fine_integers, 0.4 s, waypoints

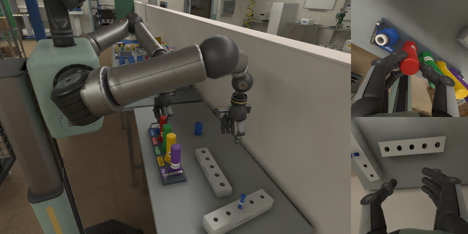R 619 -204 220, 0 0 -100, 17 98 0, 55, tips 0 -37 145, 23 35 146, 0 35 147, -23 35 147. L 442 133 161, 0 0 -100, 32 -95 0, 38, tips 0 28 144, 23 -13 146, 0 -27 146, -23 -16 146. Base. Camera 84 -775 721, 37 79 -49, 91 -41 2
61896,-20358,21994,-2721,-31262,-37,5498,0,-3739,14469,2303,3506,14614,0,3529,14671,-2303,3495,14662,44178,13284,16066,-30968,-5063,-87,3755,0,2810,14403,2303,-1324,14639,0,-2715,14622,-2303,-1579,14623,0,0,0

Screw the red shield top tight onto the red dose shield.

61863,-20387,22015,-2722,-31265,-46,5458,0,-3718,14462,2303,3567,14605,0,3492,14666,-2303,3511,14688,44110,13241,16104,-30991,4973,-105,2165,0,-113,13204,2303,376,13942,0,-1023,14132,-2303,-111,14072,-11,-9,-1
